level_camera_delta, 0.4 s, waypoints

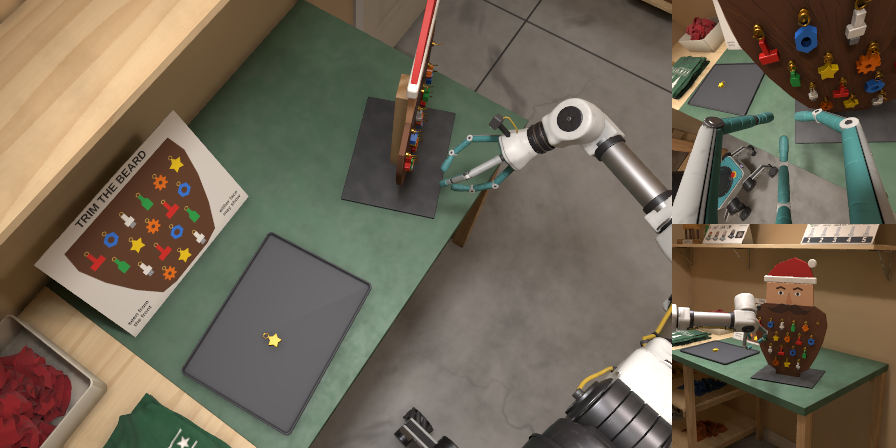R 199 1233 605, -73 68 -6, 49 59 64, 37, tips 0 -25 199, 22 12 199, -22 12 199. Base. Camera 1415, -3 93 38, 100 3 0

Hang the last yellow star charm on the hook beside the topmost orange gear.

R431555361489489473499t500500500i500500500m500500500 B500500500
